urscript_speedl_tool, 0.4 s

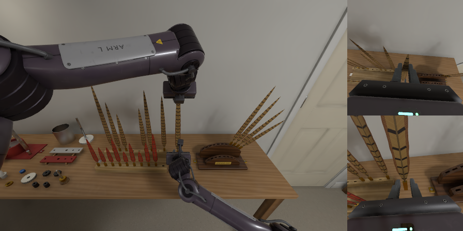R 22 534 488, 0 50 87, 100 0 0, 26. L 20 227 496, 0 70 71, 100 0 0, 16. Base. Head 0 31. Camera 651, 0 53 85, 100 0 0

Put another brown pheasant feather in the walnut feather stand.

speedl(in_tool([0.002, 0.001, 0.000, 0.00, 0.00, 0.00]), a=5) # right
rq_move(239) # right
speedl(in_tool([0.000, 0.000, 0.000, 0.00, 0.00, 0.00]), a=5) # left
rq_move(225) # left
set_base([0.000, 0.000, 0.000])
set_head([0.00, 0.00])
